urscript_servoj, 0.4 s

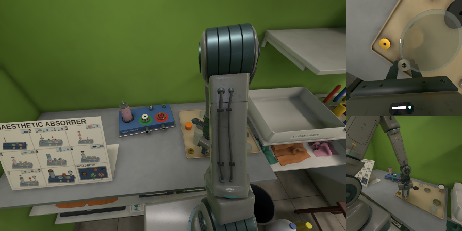R joints -3 29 -19 137 31 18 94, 389 -81 32, 0 0 -100, 67 -74 0, 32. Torso joints 592. Base. Camera 3 139 723, 67 -10 -73, -15 -99 0
servoj([-0.0478, 0.4977, -0.3259, 2.3937, 0.5369, 0.3123, 1.6453])
rq_move(181)
set_torso([0.592])
set_base([0.000, 0.000, 0.0000])

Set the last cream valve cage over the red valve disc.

servoj([-0.1976, 0.3417, -0.4859, 2.3814, 0.3596, 0.4795, 1.7207])
rq_move(255)
set_base([0.000, 0.000, 0.0002])
